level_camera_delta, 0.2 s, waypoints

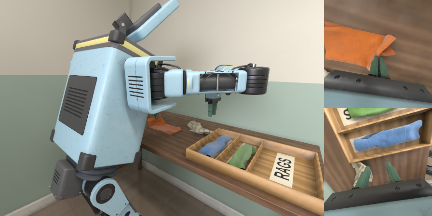R 292 226 872, 0 100 0, -65 0 -76, 45. L -38 333 1150, 1 100 -2, -75 2 66, 3. Base. Camera 1246, 0 22 97, 100 -2 0

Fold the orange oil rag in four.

R500500500500500500500 L520485484501500500499 B500500500
